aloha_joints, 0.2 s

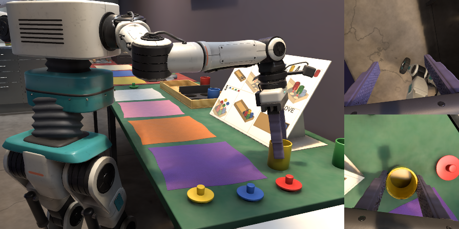R joints 100 146 -95 104 -107 85 -128, 12 -700 49, -1 -21 -98, -100 7 0, 55. L joints -4 100 26 114 110 -106 64, 330 419 226, -1 -1 -100, 57 -82 0, 90. Torso joints 361. Base. Camera -775 -716 361, 89 37 -29, 38 -92 1
[-0.062, 1.748, 0.455, 1.990, 1.912, -1.848, 1.121, 0.70, 1.744, 2.555, -1.655, 1.816, -1.874, 1.485, -2.230, 0.43, 0.361, 0.000, 0.000, 0.000]

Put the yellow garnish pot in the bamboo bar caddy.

[-0.062, 1.747, 0.454, 1.989, 1.912, -1.848, 1.121, 0.70, 1.704, 2.556, -1.584, 1.829, -1.830, 1.526, -2.231, 0.39, 0.361, 0.000, 0.000, 0.000]
